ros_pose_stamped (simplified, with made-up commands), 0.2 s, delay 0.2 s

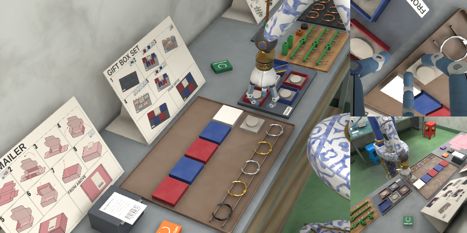R 453 -120 71, 1 -1 -100, -23 97 -1, 45, tips 0 -41 147, 28 16 146, -15 8 146. Base. Camera -44 1222 1172, 42 -65 -63, -86 -50 -6
pose: {position: {x: 0.4526, y: -0.1204, z: 0.0714}, orientation: {x: -0.116, y: 0.993, z: -0.005, w: 0.004}}
gripper: {position: 0.0446}
thumb: {thumb_x: 0.0000, thumb_y: -0.0415, thumb_z: 0.1468}
index: {index_x: 0.0276, index_y: 0.0161, index_z: 0.1464}
middle: {middle_x: -0.0153, middle_y: 0.0085, middle_z: 0.1465}
base: {forward: 0.0000, left: 0.0000, turn_left: 0.000}

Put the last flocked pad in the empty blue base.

pose: {position: {x: 0.4639, y: -0.0469, z: 0.0573}, orientation: {x: -0.116, y: 0.993, z: -0.006, w: 0.001}}
gripper: {position: 0.0448}
thumb: {thumb_x: 0.0000, thumb_y: -0.0415, thumb_z: 0.1469}
index: {index_x: 0.0272, index_y: 0.0164, index_z: 0.1462}
middle: {middle_x: -0.0155, middle_y: 0.0089, middle_z: 0.1463}
base: {forward: 0.0000, left: -0.0002, turn_left: 0.000}
